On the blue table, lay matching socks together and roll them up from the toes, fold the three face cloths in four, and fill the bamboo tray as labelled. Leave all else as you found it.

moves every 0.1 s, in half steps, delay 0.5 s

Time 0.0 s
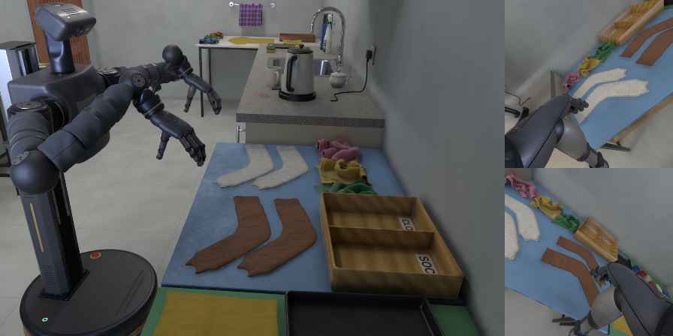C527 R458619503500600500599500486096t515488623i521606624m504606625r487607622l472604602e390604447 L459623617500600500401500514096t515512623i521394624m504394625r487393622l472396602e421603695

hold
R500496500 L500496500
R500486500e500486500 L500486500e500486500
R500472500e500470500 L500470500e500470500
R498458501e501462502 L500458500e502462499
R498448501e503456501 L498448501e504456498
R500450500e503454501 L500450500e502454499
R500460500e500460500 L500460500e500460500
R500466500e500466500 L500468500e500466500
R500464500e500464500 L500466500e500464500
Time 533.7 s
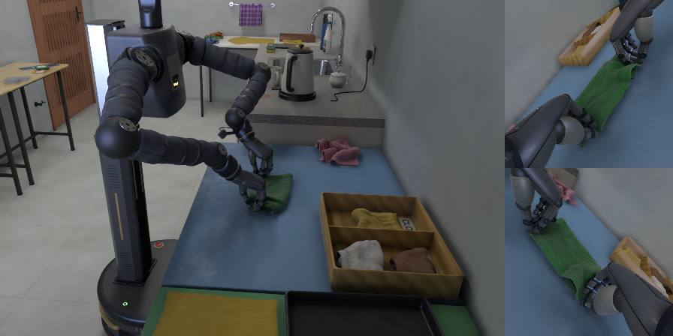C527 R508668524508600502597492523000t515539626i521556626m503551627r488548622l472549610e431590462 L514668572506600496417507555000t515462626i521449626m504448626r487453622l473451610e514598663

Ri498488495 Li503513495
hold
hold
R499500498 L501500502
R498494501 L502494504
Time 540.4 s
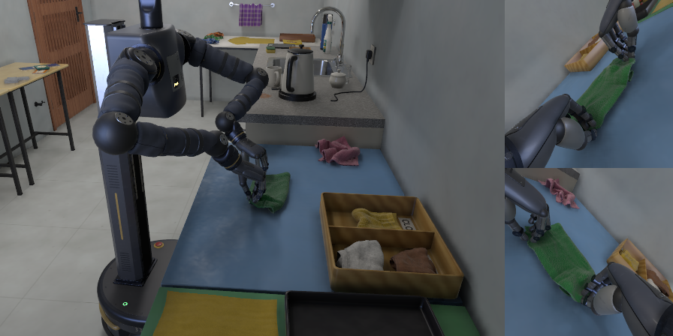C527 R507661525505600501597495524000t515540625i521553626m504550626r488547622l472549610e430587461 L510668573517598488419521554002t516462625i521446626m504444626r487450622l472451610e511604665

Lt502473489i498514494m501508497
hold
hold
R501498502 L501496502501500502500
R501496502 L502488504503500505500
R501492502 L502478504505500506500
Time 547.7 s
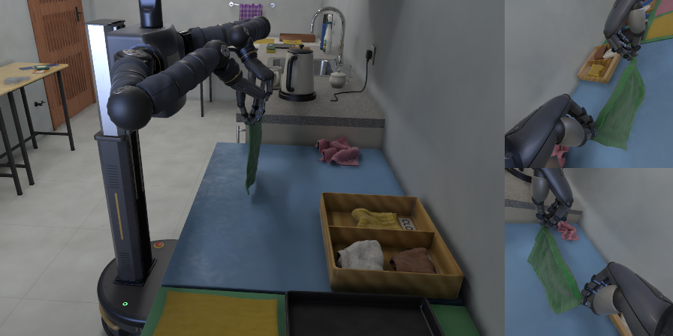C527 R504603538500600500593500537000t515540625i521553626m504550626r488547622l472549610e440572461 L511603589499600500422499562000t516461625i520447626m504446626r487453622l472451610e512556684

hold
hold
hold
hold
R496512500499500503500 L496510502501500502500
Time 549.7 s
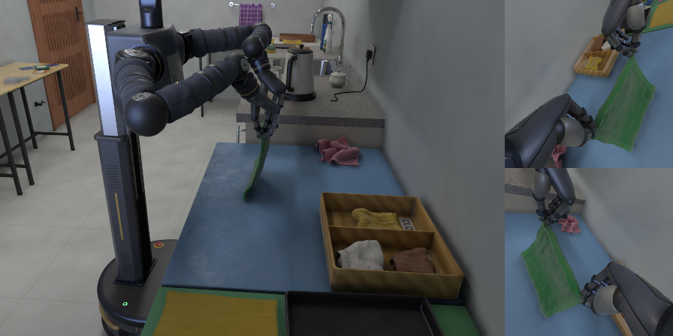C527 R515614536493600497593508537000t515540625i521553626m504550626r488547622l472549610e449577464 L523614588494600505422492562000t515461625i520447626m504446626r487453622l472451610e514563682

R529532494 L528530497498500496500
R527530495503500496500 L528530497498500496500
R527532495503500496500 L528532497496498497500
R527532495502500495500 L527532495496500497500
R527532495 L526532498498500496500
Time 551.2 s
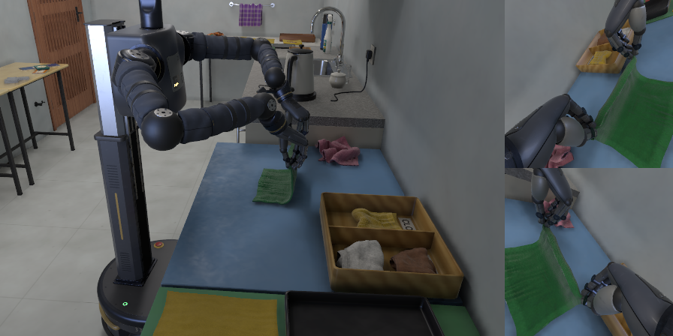C527 R536636533500600500593500537000t515540625i521553626m504550626r488547622l472549610e455587468 L544636585500600500422500562000t516461625i520447626m504446626r487453622l472451610e514577680

R496512500 L496512502
R492522502 L492522502
R488530504500502500500 L488530504e498510501
R484534504 L486534503
R483532502 L484532504
R479530504 L479532504
R476528506 L478530505
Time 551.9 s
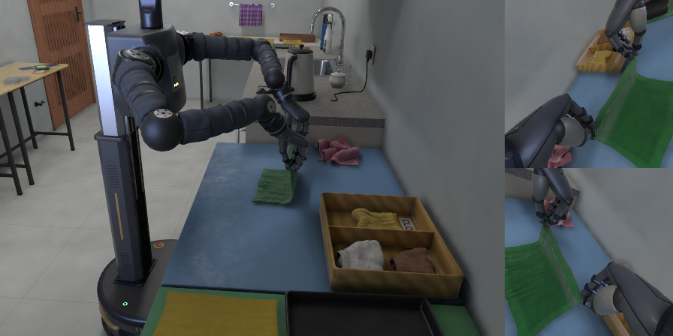C527 R535639533500600500593500537000t515540625i521553626m504550626r488547622l472549610e454588468 L543639585500600500422500562000t516461625i520447626m504446626r487453622l472451610e514579680

R473528505 L474528506
R473526505 L473526505
R471526506 L473526505
R471528506 L473526505
R473528505 L471526506
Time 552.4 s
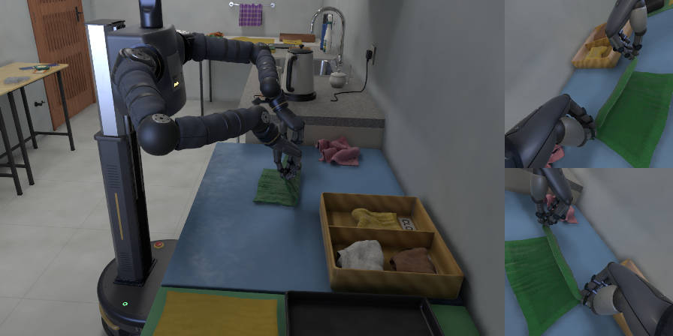C527 R531647534500600500593500536000t515540625i521553626m504550626r488547622l472549610e451591467 L539647586500600500422500562000t516461625i520447626m504446626r487453622l472451610e513584681

R473526505e487502496 L474526506
R472526503e487502496 L474528506
R473528505e487506497 L475528504e496514500
R475528504 L477528503
R477530503 L479528502
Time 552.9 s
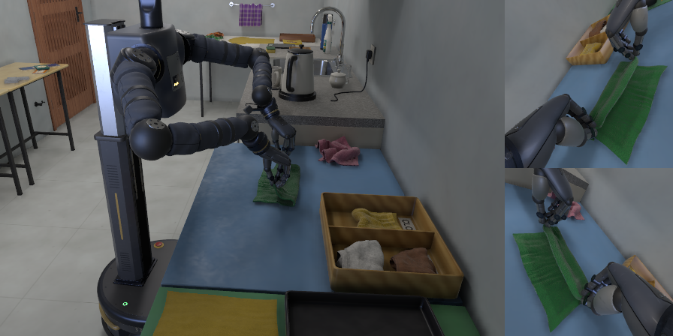C527 R522655535500600500593500536000t515540625i521553626m504550626r488547622l472549610e447593467 L531655587500600500422500562000t516461625i520447626m504446626r487453622l472451610e511589682

R479528504 L481528503
R486520503 L486522503
R492512502 L492512502
L496504502
hold
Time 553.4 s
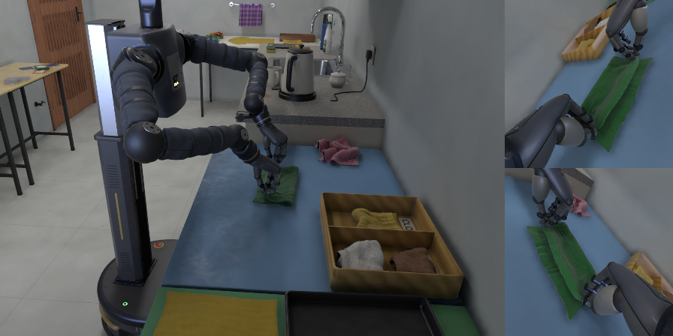C527 R515663536500600500593500536000t515540625i521553626m504550626r488547622l472549610e443595466 L524663588500600500422500562000t516461625i520447626m504446626r487453622l472451610e510594683

hold
L500500500
R497500499 L498500501
L494502501499500503500
R496500500 L492502502
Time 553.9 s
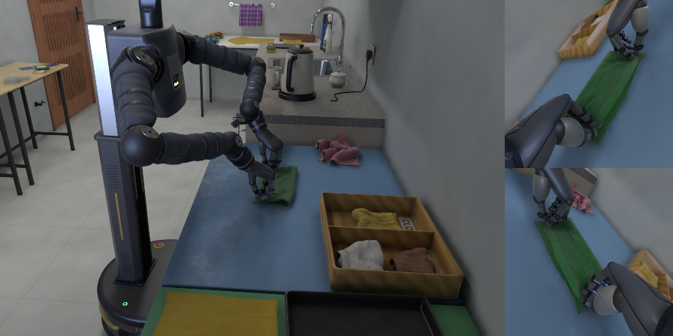C527 R513666537500600500593500536000t515540625i521553626m504550626r488547622l472549610e442596466 L522666589500600500422500562000t516461625i520447626m504446626r487453622l472451610e509597683

R496500500 L493500504
L495500503
hold
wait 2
R497500499t502522491i499489495m501494497 Lt502477490i500513495m500506497r500499500l500499500
Rt501513495i499494497m501498498r500503500l500503500 L499500503t501486495i500507497m500503498r500496500l499495500
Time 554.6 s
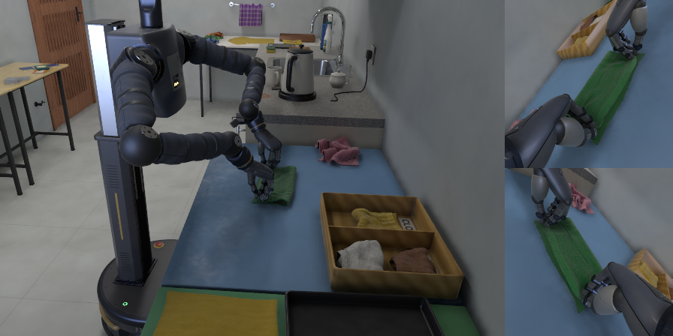C527 R513666537500600500593500536000t515540625i521553626m504550626r488547622l472549610e442596466 L520666589499600499422500562000t516461625i520447626m504446626r487453622l472451610e508597683

R496500497t500499498i500503499m500506499r500508500l500508500 L497500504t500500498i500497499m500497499r500489501l500491500
R496500497t500498500i500502500m500505500r500508500l500506500 L496498502t499501499m500498500r500492500l500494500
R497500499t500491500i500507500m500510500r500509500l500511500 L496498502t499507499i500491499m500493500r501492499l501490500
R497498499i499505500m500506500r500506500l500506500 Lt499505499i500494499m500496500r500496499l500494500
R496498500t500492500i499508500m500507500r500508500l500508500 L496500502t499507500i500493500m500494500r500493500l500492500
Rt500497500i500503500m500502500r500505500 L496498502t500504500l500495500
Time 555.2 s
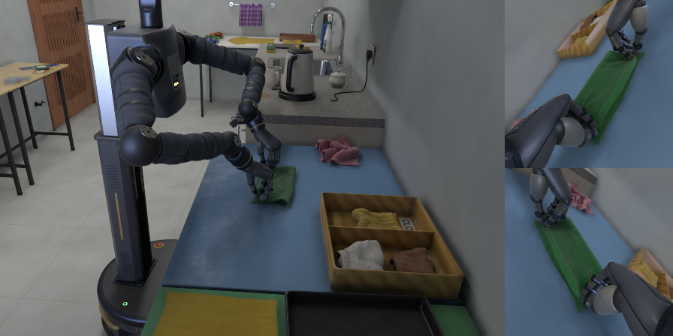C527 R512666536500600500593500536000t515540624i521556625m504554625r488552622l472554610e441596466 L520666590499600499422500562002t516462625i521446626m504444625r487446622l472445609e508597684

R497500499t500496500i500504500m500504500r500506500l501506500 L497498504t500505501i500496501m500496500r500494500l500494500
R497498499
R497498499i500502500 L498500501t500502500
hold
hold
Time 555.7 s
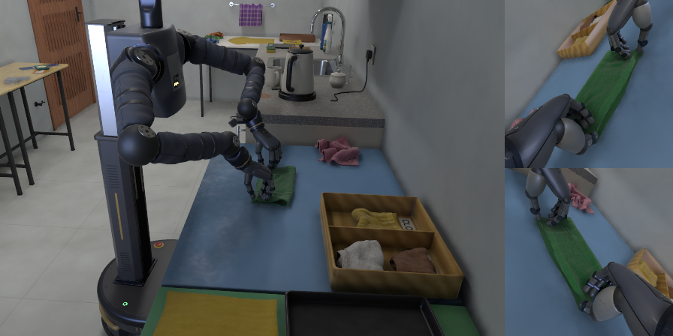C527 R511666536500600500593500536017t515531624i521563626m504563625r488562622l472564610e441595465 L519666590499600500422500562016t515469624i521437625m504437625r487438622l472436610e508597684

hold
R497480499 L498482501
R495462498500498500500t500497500i500503500m500503500r500503500l500503500 L497464504502500499500t500502500i500498500m500498500r500498500l501498500e508476503
R497458499500492500500 L497448508e508466507
R500466500500484500500 L498440514e504462516
R504476498500476500500 L505438527e497460529
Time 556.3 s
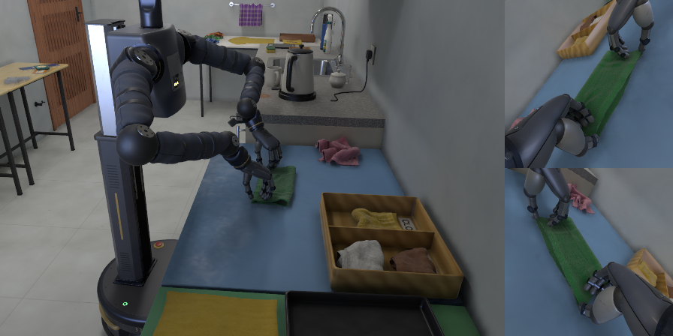C527 R511666536500600500593500536022t515528624i521565625m504565625r488566622l473568610e440595465 L519666590499600500422500562022t515472624i521435626m504435625r487434621l472432610e508597685

R509486500502470499500 L508444538500500500500e490458541
R513488500502470499500 L510448551e480458553
R515490499502470499500 L512452559e471458562
R516492501502470499500 L515456564500500500500e462462567
R518494500501470497500t500498500i500502500m500502500r500502500l500502500 L516456566t500502500i500498500m500498500r500498500l500498500e456462567
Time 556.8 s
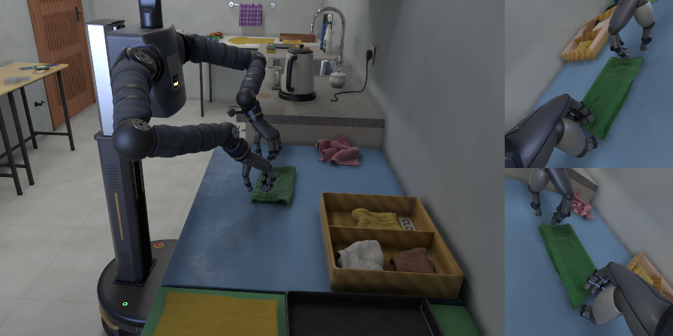C527 R510657535500600500588500547027t515526624i521568625m504568625r488569622l473571610e439590463 L519652594500600500422500562025t515473624i521433626m504433625r487432621l473430610e509589689

R518498500501468497500 L514458567e452464560
R516500501502468499500t500498500m500502500 L515460564
R515498499502470499500 L514460562
R513500500500470500500 L514460562
R513500500500468500500 L514462562
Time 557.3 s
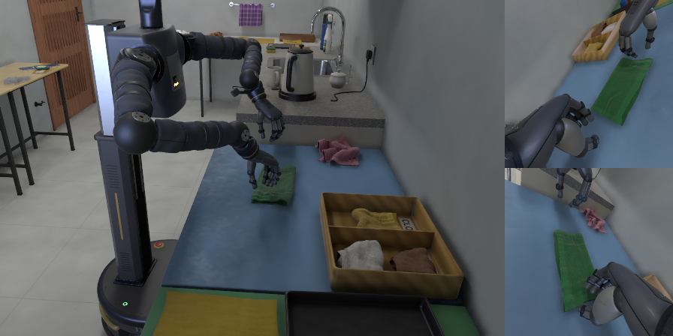C527 R514654535501600502574498568027t515526624i521568625m504568625r488569622l473571610e442587463 L522640608500600500422500562025t515473624i521433626m504433625r487432621l473430610e500578706

R516500501499468498500 L515464564
R516500501499470498500 L516466566
R516500501500470500500 L517466568
R513500500500470500500e532504515 L516468571
R514502502500470500500 L517470568
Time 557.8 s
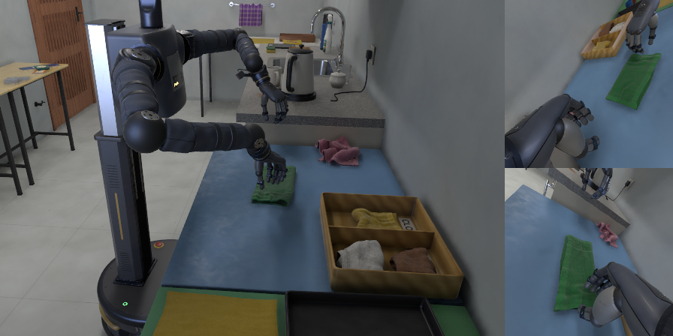C527 R518654535501600503551497586031t515524624i521570626m504570625r488571622l473572610e448588465 L526629626500600500422500562029t515475624i521431626m504431625r487430621l473428610e485571720

R512502501500476500500 L513476556
R509502500500482500500 L509484540
L505492522
R502500499500498500500
hold
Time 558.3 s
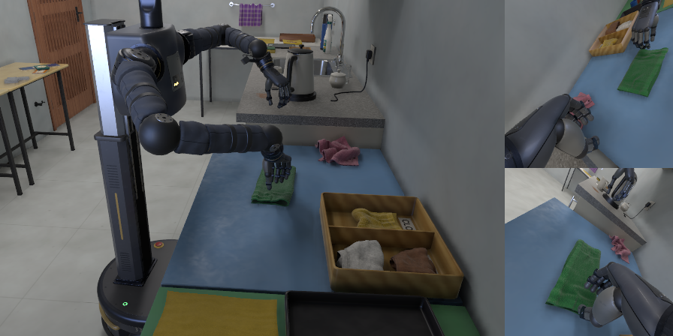C527 R523654536501600503521497598031t515524624i521570626m504570625r488571622l473572610e456590469 L530619646500600500422500562029t515475624i521431626m504431625r487430621l473428610e468569729

hold
R498506505
R497512508
R494520510
R494526510
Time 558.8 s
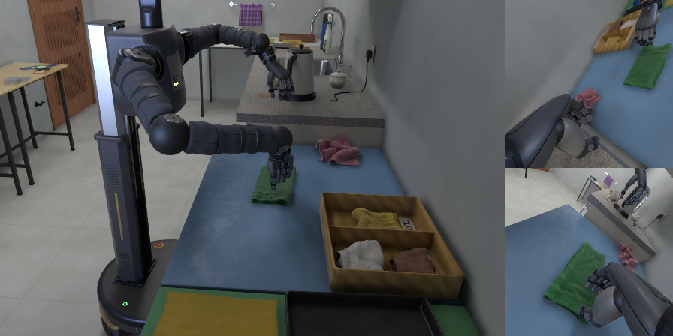C527 R524655536500600503513497599031t515524624i521570626m504570625r488571622l473572610e458591471 L532617652500600500422500562029t515475624i521431626m504431625r487430621l473428610e464569731

R494528510
R496528506
R498530505
R497530504
R498524501
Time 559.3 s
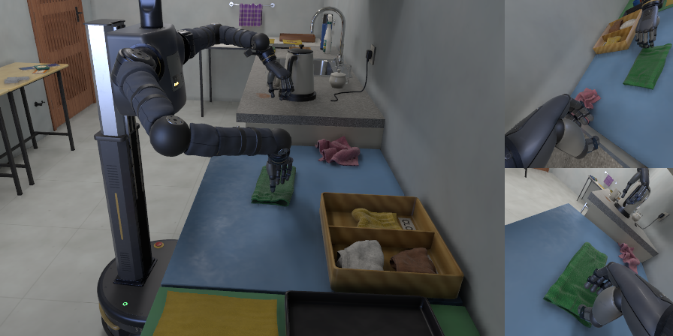C527 R523659538500600503513497599031t515524624i521570626m504570625r488571622l473572610e458593471 L532617652500600500422500562029t515475624i521431626m504431625r487430621l473428610e464569731

R500516500
R500508500
hold
hold
hold
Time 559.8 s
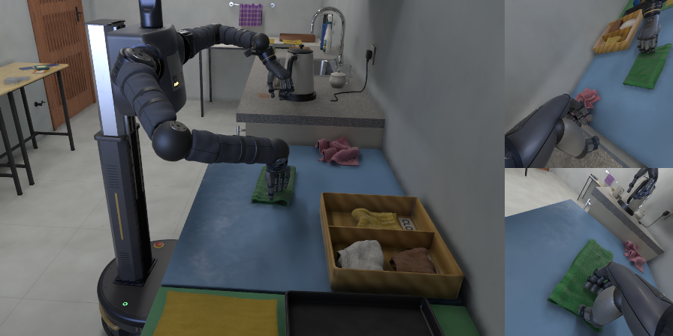C527 R523667539500600503513497599031t515524624i521570626m504570625r488571622l473572610e459596473 L532617652500600500422500562029t515475624i521431626m504431625r487430621l473428610e464569731

R500502500
R500504500
R500506500t500499500
hold
R500506500i500501500
hold
R499506498
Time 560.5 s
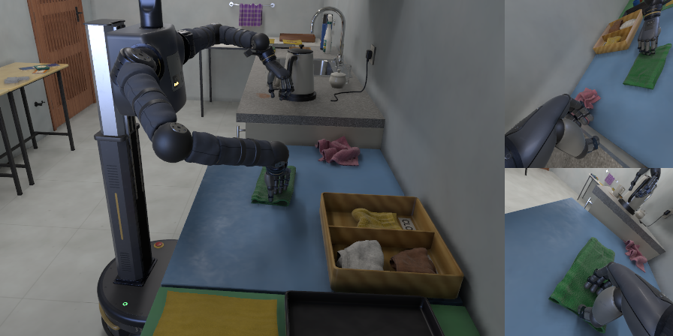C527 R523668539501600503513497599031t515524624i521570625m504570625r488571622l473572610e459597473 L532617652500600500422500562029t515475624i521431626m504431625r487430621l473428610e464569731

L502500499
Rt500499501
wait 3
R500508500t500501500i500498500m500498500r500498500l500498500
Rt501509498i500496499r500494500l500495500
Rt501518495i500492498m500496499l500495500
Rt502527491i500487496m500494498l500496500
Rt502523492i500488497m500494498r500498500
Ri499490498m500495499r500498500l500497500
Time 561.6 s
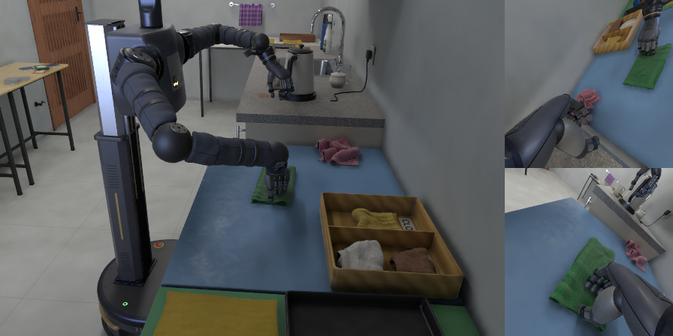C527 R523668539501600503513497599031t515524625i521570625m504570625r488570622l473572610e459597473 L532617652500600500422500562029t515475624i521431626m504431625r487430621l473428610e464569731

R499506498m500495499r500497500
Rt501511495i499489497m500495499r500497500l500497500
R499508498t501512495i500489497m500494499r500497500l500497500
Rt501511496
R499508498t501509497i500491497m501496499r500498500l500498500
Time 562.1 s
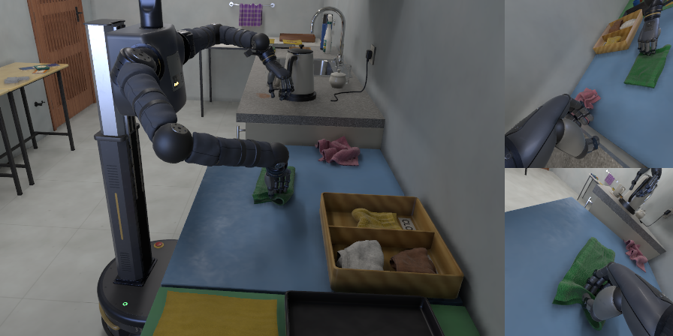C527 R523668539501600504513496599004t517544620i521562624m504564624r488564622l473566610e459597473 L532617652500600500422500562029t515475624i521431626m504431625r487430621l473428610e464569731

Rt500506498i500492498r500498500l500498500
Rt500507498i500491498r500498500
Rt501514494i500488496m500494498
R498510496501500502500t501515493i499487495l500499500
Rt501516493m500493498r500499500
R496508497
R499508498500500500500i500486495r500499500
Rl500499500
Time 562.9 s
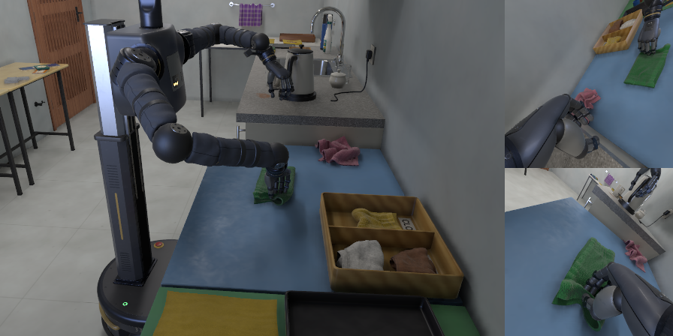C527 R523668539501600504513496599003t517544621i521561625m504562624r488559622l473561610e459597473 L532617652500600500422500562029t515475624i521431626m504431625r487430621l473428610e464569731

Rr500499500
hold
R497508499
hold
hold
hold
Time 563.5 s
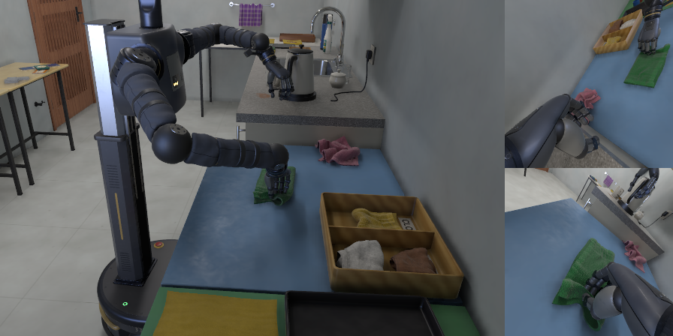C527 R523668539501600505513495599002t517544621i521562625m504561624r488558622l472559610e459598473 L532617652500600500422500562029t515475624i521431626m504431625r487430621l473428610e465569731

hold
R500498500t501516493
R498494501
R500488504496500502500i499485495m500493498r500499500
R499478507495500503500l500499500
R500472509496500500500t501516492r500499500
R502474508496500500500t501517492i499484495m500493497r500498500
R501480506l500499500
R500484504498500501500m501493497
R501490502498500501500t501518491m501492497l500499500
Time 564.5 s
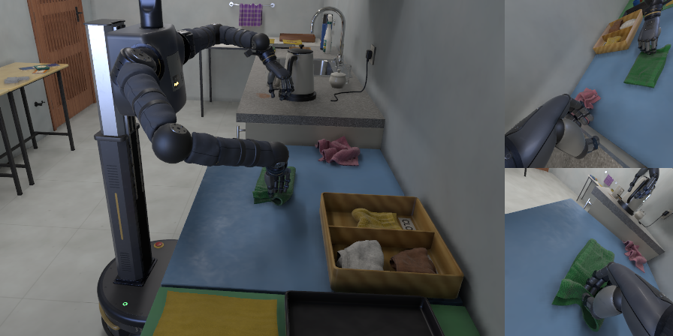C527 R523665540500600503513497599002t517544621i521562625m504561625r488557622l472559610e459596473 L532617651500600500422500562029t515475624i521431626m504431625r487430621l473428610e465569731

Ri499484494
hold
Rt502519491l500499500
Rr500499500
R500494504496500500500
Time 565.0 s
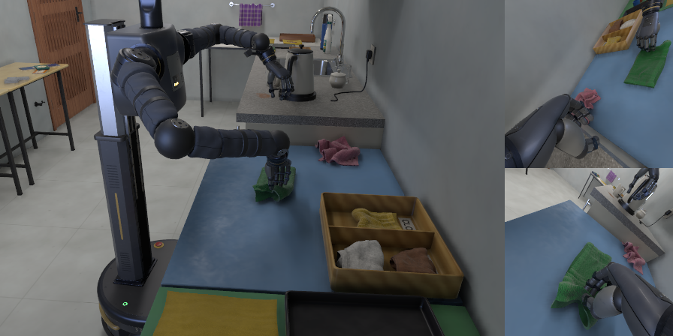C527 R523660541500600500513500599002t517544621i521561626m504560625r488555622l472557610e460594473 L532617652500600500422500562029t515475624i521431626m504431625r487430621l473428610e465569731

R502486513491500500500t502519491
R505478522485500501500
R507470530481500503500
R508468534479500502500i500483494
R507472535477500503500
R507474535473498505500e554472535
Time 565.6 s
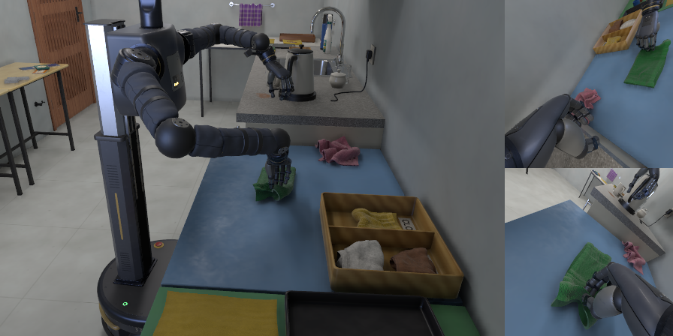C527 R523659542499600498513502599001t516544621i520561626m504559625r488554622l472556610e462593474 L532617651500600500422500562029t515475624i521431626m504431625r487430621l473428610e465569731

R506474538471498504500m500492497e561468545
R507474539470500502500t501520491l500499500
R507478539468500503500
R507482539469500505500t502521490r500499500
R507490539471500504500i500483494
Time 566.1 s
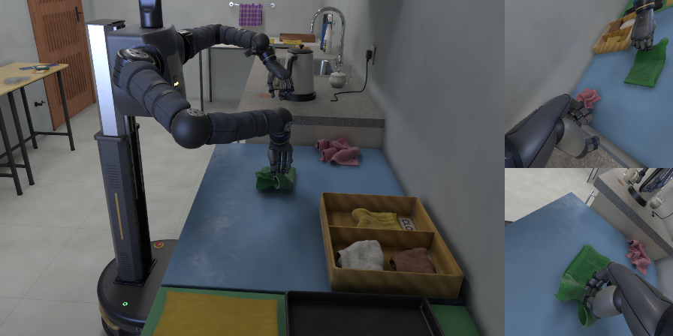C527 R525652550497598479513522597001t517543622i520560626m504559625r488554622l472556610e474587481 L532617652500600500422500562029t515475624i521431626m504431625r487430621l473428610e465569731

R508496543471500504500
R508502546469500505500
R508504550469500505500t501522490m501492497r500499500l500499500
R508504550471500504500
R508504546472500503500
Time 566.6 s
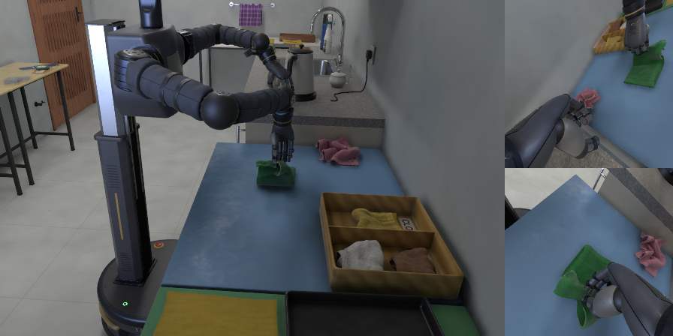C527 R526646559494587451511549586001t517543622i521560626m503558625r488554622l472555610e490581497 L532617652500600500422500562029t515475624i521431626m504431625r487430621l473428610e465569731

R508508541474500502500t501523489i498483493
R506518538479500502500
R505528536483498502500
R505536531483498502500
R505540527483500502500e496536563
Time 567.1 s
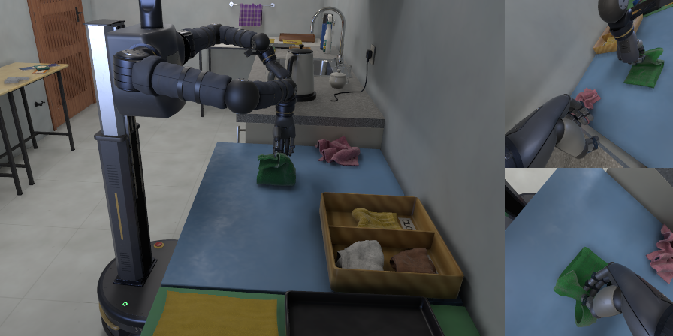C527 R529646572490568427509574567001t518543623i522559626m504557625r488552622l472554610e501579521 L532617652500600500422500562029t515475624i521431626m504431625r487430621l473428610e465569731

R505542522483500502500e490548559
R502544517483500502500e487550558
R502538513485500501500e484542548
R499528507489498501500e489530535
R499516503494498501500e492518520
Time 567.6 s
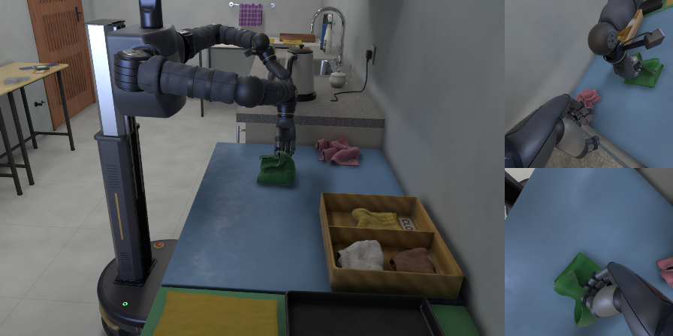C527 R530653581489553416507585552001t518543623i522559626m504557625r488552622l472554609e502585541 L532617652500600500422500562029t515475624i521431626m504431625r487430621l473428610e465569731

Re496506506
hold
hold
Rt501522490i498484494
Rt499513494i498489496m500495498r500502500l500502500
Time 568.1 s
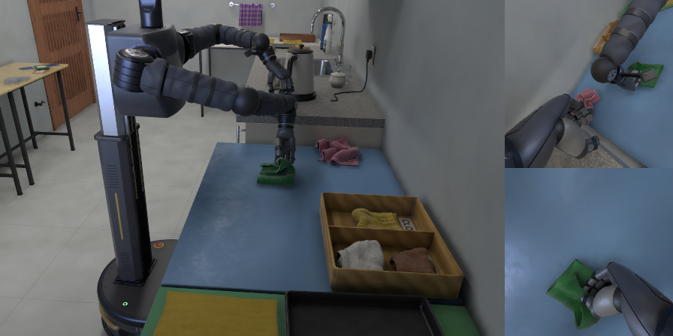C527 R530662584488542410505591542001t518543623i522559626m504557625r488552622l472554609e499595553 L532617652500600500422500562029t515475624i521431626m504431625r487430621l473428610e465569731

R500498500t498500499i498496498m500500499r500506500l500506500e497510499
Rt497492501i499500499m500502500r500507500e497510499
Rt498492502l500506500
Rt498493501l500503500
Rt499494501i500504501m500504501r500504500l500505500
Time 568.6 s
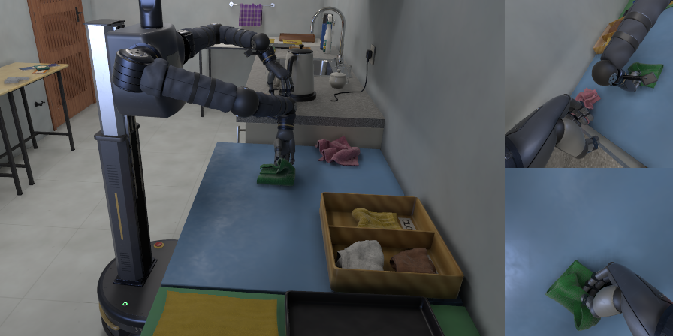C527 R531662584488542410505591542001t518542623i522559626m504557625r488553622l472555609e499595553 L532617652500600500422500562029t515475624i521431626m504431625r487430621l473428610e464569731

Rt500497500m500503500
R500498500t500496500i500505500m500505500r500505500l500504500
R501496502m500503500
hold
hold
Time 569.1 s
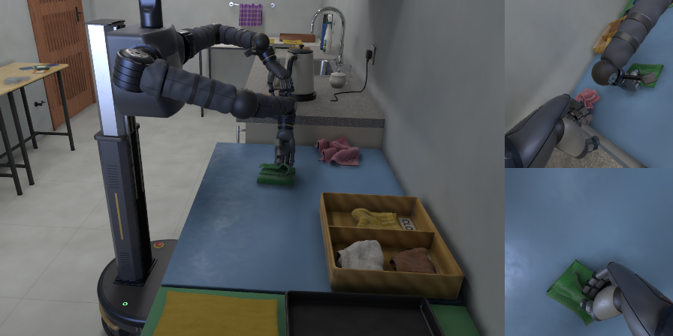C527 R531661584488542410505591542014t514532624i521561625m504561625r488561622l472563610e499596553 L532617652500600500422500562029t515475624i521431626m504431625r487430621l473428610e464569731

hold
R500500504502500499500
R501500511504500500500
R500498518506502499500
R502498521506502499500
R503498523508500498500
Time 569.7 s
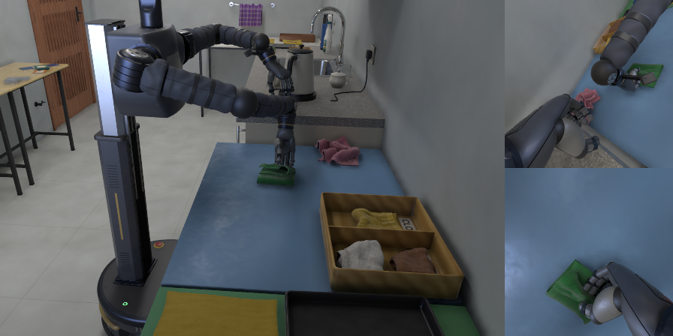C527 R531661584488542410505591542020t514529624i521565625m504564625r488565622l472566610e499596553 L532617652500600500422500562029t515475624i521431626m504431625r487430621l473428610e464569731

R503498523508500498500
R502498521511500499500
R504498521513500498500
R504496521513500498500
R504496521511500499500
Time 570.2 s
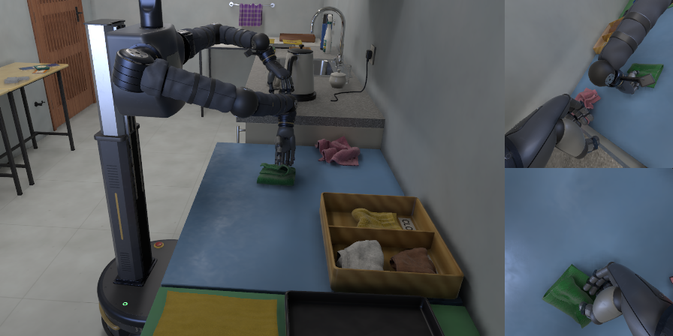C527 R531661589488547413506588547020t514529624i521565625m504564625r488565622l472566610e498596555 L532617652500600500422500562029t515475624i521431626m504431625r487430621l473428610e464569731

R502498517509500500500
R502498513508500498500
R501498506
hold
hold
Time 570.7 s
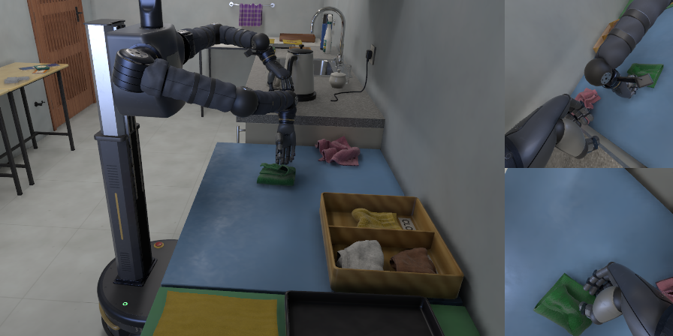C527 R532660596489557419507582556020t514529624i521565625m504564625r488565622l472566610e498596556 L532617652500600500422500562029t515475624i521431626m504431625r487430621l473428610e465569731

R499486498506500499500t501494500i500506500m500506500r500506500l500507500
R498468496513500498500
R499456494521500498500
R498452492528500497500t500497500i500503500m500503500r500503500l500503500
R497460490531500495500t500492500i500508500m500508500r500508500l500508500
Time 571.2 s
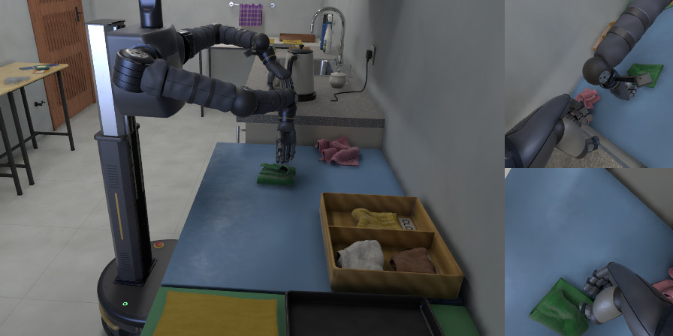C527 R532660597489560420508580559021t514529624i521565625m504565625r488565622l472567610e498596555 L532617652500600500422500562029t515475624i521431626m504431625r487430621l473428610e465569731

R499472489531500495500t500492500m500508500
R497482486530500498500
R497486481530500498500
R495488478529500496500
R494490476529500496500
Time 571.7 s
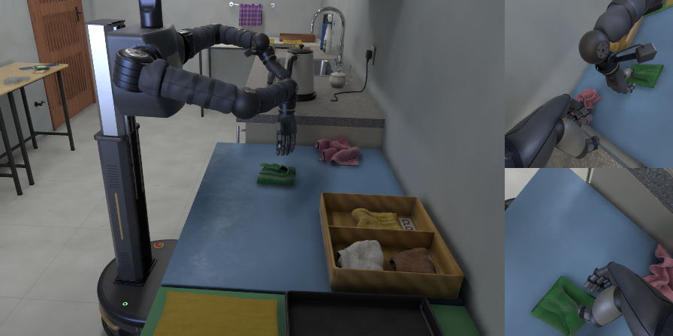C527 R532650596492575434510566574036t515521624i521573625m504572625r487573622l472575610e500593540 L532617652500600500422500562029t515475624i521431626m504431625r487430621l473428610e464569731

R496492475529500496500
R495492473529502496500
R495494473529500496500
R495496473529500496500t500496500i500504500m500504500r500504500l500504500
R495500473530500498500t500495500i500505500m500505500r500505500l500505500
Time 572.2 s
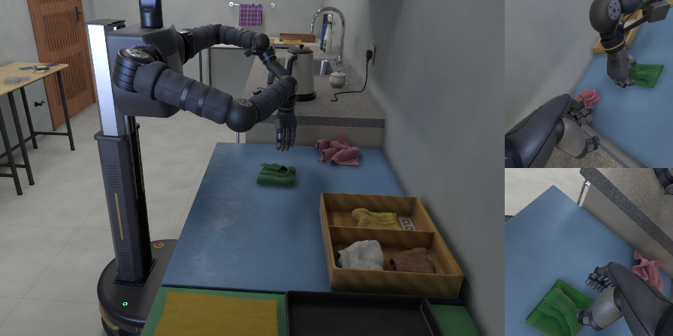C527 R531647591495592461512539591048t515515624i521578625m504578626r487578622l472581610e496597521 L532617652500600500422500562029t515475624i521431626m504431625r487430621l473428610e464569731

R495502473532500497500
R494504471532500497500
R493504470529500496500
R493508470529500496500
R494510471529500496500
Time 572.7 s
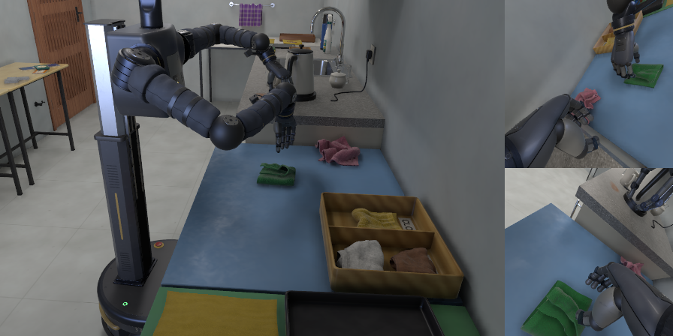C527 R530646585498599489513511599055t515512624i521582625m504582625r487582622l472585610e486604504 L532617652500600500422500562029t515475624i521431626m504431625r487430621l473428610e464569731

R495512473529500496500
R494514476529500496500
R497518481528500497500
R499522489523500497500
R498536496514500497500
